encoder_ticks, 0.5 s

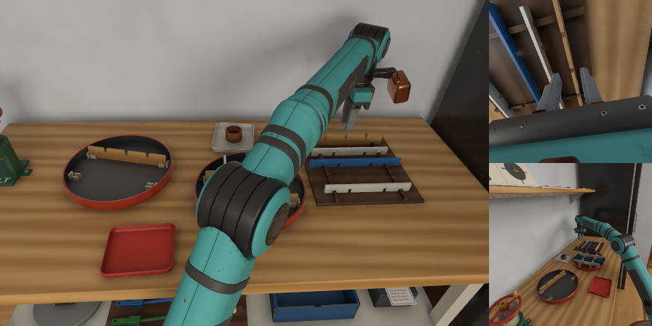R joints 29 35 50 0 95 54, 867 -453 967, 0 1 -100, 99 12 0, 30. Camera 42 -203 1475, 77 4 -63, 6 -100 2
2383,2446,2614,2053,3129,2657,30

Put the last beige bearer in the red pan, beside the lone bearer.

2386,2455,2597,2052,3135,2655,30
